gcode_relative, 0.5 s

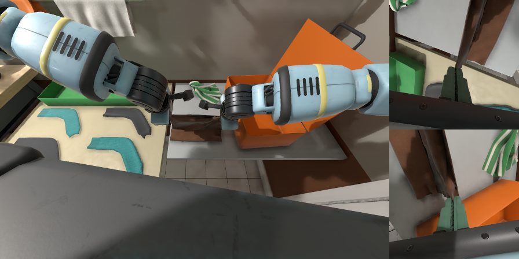R 515 -49 893, 46 5 -89, 87 16 46, 3. L 470 160 932, 43 7 -90, -89 -15 -43, 2. Base. Head 9 57. Camera 178 11 1309, 53 9 -84, 16 -99 0

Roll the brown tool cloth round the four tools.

T1 G91 G1 X-37.5 Y-7.8 Z-6.0 A2.8 B-8.5 C0.5 S0.0
T2 G91 G1 X-46.0 Y-10.7 Z-16.4 A-0.8 B5.3 C0.1 S0.0
